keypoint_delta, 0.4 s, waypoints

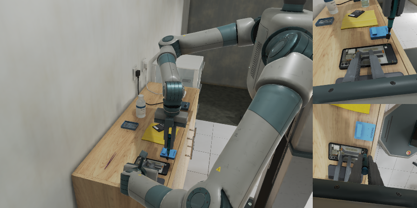R 74 614 773, 0 100 0, 97 0 -26, 14. L -7 707 750, 22 49 84, 97 0 -25, 22. Base. Camera 726, 2 47 88, 100 -3 0

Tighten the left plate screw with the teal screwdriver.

R503496516512500497486499504 L501493500500503498500503498 B500500500
